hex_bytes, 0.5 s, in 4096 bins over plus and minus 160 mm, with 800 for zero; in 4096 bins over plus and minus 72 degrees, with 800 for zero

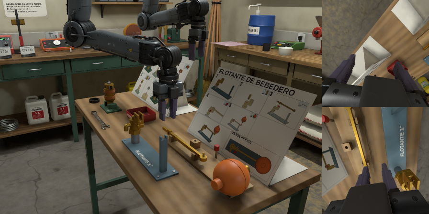R 24 373 884, -1 100 0, -88 -1 -48, 31. L 165 227 1247, 0 100 0, -51 0 -86, 94. Base. Camera 510, 0 36 93, 100 0 0

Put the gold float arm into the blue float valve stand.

A16600BDD800800800AA8800800800800800800000800800800
